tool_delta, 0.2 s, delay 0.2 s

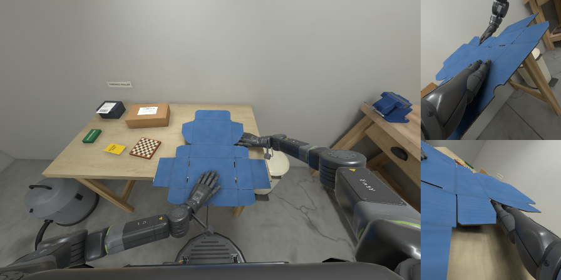R 173 651 524, -39 90 20, -79 -43 44, 28, tips 56 104 75, 26 140 101, 4 154 102, -18 145 97, -39 121 88. L -12 676 255, 18 92 34, -44 38 -81, 35, tips 56 -104 74, 27 -148 90, 4 -160 93, -18 -151 89, -40 -126 81. Base. Head -1 48. Camera 1481, 0 74 67, 100 0 0

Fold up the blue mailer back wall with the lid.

R563496439514546499501t500500499i501504494m500500500r500500501l499502497 L500512510493501500484t500500500i500508510m500510513r501511513l501504504 B500500500
